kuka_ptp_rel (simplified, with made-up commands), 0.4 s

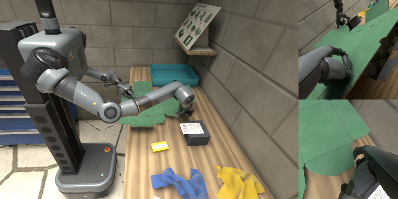R joints 47 16 -21 63 43 -75 -10, 692 -108 66, -19 0 -98, 79 60 -15, 33, tips 17 12 110, 27 81 112, 6 44 75, -13 40 67. L joints -41 30 -19 134 25 -27 -16, 365 185 -13, 33 -15 -93, -80 48 -36, 0, tips 35 -78 94, 30 -112 120, 6 -40 65, -13 -38 59. Torso joints 683. Base. Camera 434 -744 662, 8 80 -59, 100 -6 5

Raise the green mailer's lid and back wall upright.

R: PTP_REL {A1 -7.86, A2 3.26, A3 1.87, A4 21.76, A5 -0.12, A6 -6.56, A7 -0.29}
R: GRIP(33.0)
R: SET_index({index_x 0.0, index_y -1.1, index_z 0.0})
L: PTP_REL {A1 0.04, A2 0.14, A3 0.07, A4 -0.06, A5 0.18, A6 0.09, A7 0.01}
L: SET_index({index_x -0.1, index_y 1.9, index_z 0.3})
